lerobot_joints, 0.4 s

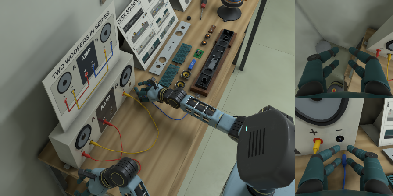R joints 9 21 2 77 21 -22 89, 642 -401 42, 91 -10 -41, -11 -99 0, 14, tips 19 -16 131, 19 14 130, -19 14 131, -19 -15 130. L joints 19 -7 -23 114 150 102 -56, 533 153 197, 61 28 -74, 42 -91 0, 22, tips 19 19 131, 19 -20 131, -19 -19 131, -19 19 131. Torso joints 728. Base. Camera 142 387 1266, 29 -50 -81, -87 -49 -1
{"right_j1.pos": 9.5, "right_j2.pos": 21.1, "right_j3.pos": 1.9, "right_j4.pos": 77.1, "right_j5.pos": 21.3, "right_j6.pos": -22.0, "right_j7.pos": 89.1, "right_grip.pos": 12, "right_thumb_x.pos": 18.6, "right_thumb_y.pos": -15.7, "right_thumb_z.pos": 130.8, "right_index_x.pos": 18.6, "right_index_y.pos": 14.2, "right_index_z.pos": 130.5, "right_middle_x.pos": -18.6, "right_middle_y.pos": 13.7, "right_middle_z.pos": 130.6, "right_ring_x.pos": -18.6, "right_ring_y.pos": -14.6, "right_ring_z.pos": 130.3, "left_j1.pos": 18.9, "left_j2.pos": -6.9, "left_j3.pos": -23.2, "left_j4.pos": 114.5, "left_j5.pos": 149.9, "left_j6.pos": 102.4, "left_j7.pos": -55.8, "left_grip.pos": 20, "left_thumb_x.pos": 18.6, "left_thumb_y.pos": 19.0, "left_thumb_z.pos": 131.1, "left_index_x.pos": 18.6, "left_index_y.pos": -19.5, "left_index_z.pos": 130.8, "left_middle_x.pos": -18.6, "left_middle_y.pos": -19.4, "left_middle_z.pos": 130.6, "left_ring_x.pos": -18.6, "left_ring_y.pos": 19.4, "left_ring_z.pos": 131.0, "t1.pos": 727.9, "forward.pos": 0.0, "left.pos": 0.0, "turn_left.pos": 0.0}

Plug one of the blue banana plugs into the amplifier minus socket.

{"right_j1.pos": 10.2, "right_j2.pos": 21.1, "right_j3.pos": 0.8, "right_j4.pos": 73.5, "right_j5.pos": 22.3, "right_j6.pos": -18.9, "right_j7.pos": 88.2, "right_grip.pos": 13, "right_thumb_x.pos": 18.6, "right_thumb_y.pos": -16.8, "right_thumb_z.pos": 130.9, "right_index_x.pos": 18.6, "right_index_y.pos": 15.3, "right_index_z.pos": 130.8, "right_middle_x.pos": -18.6, "right_middle_y.pos": 15.2, "right_middle_z.pos": 130.9, "right_ring_x.pos": -18.6, "right_ring_y.pos": -15.8, "right_ring_z.pos": 130.6, "left_j1.pos": 18.9, "left_j2.pos": -6.9, "left_j3.pos": -23.2, "left_j4.pos": 114.5, "left_j5.pos": 149.9, "left_j6.pos": 102.4, "left_j7.pos": -55.8, "left_grip.pos": 19, "left_thumb_x.pos": 18.6, "left_thumb_y.pos": 19.8, "left_thumb_z.pos": 131.1, "left_index_x.pos": 18.6, "left_index_y.pos": -19.2, "left_index_z.pos": 130.8, "left_middle_x.pos": -18.6, "left_middle_y.pos": -19.7, "left_middle_z.pos": 130.6, "left_ring_x.pos": -18.6, "left_ring_y.pos": 19.6, "left_ring_z.pos": 131.0, "t1.pos": 727.9, "forward.pos": 0.1, "left.pos": 0.0, "turn_left.pos": 0.0}
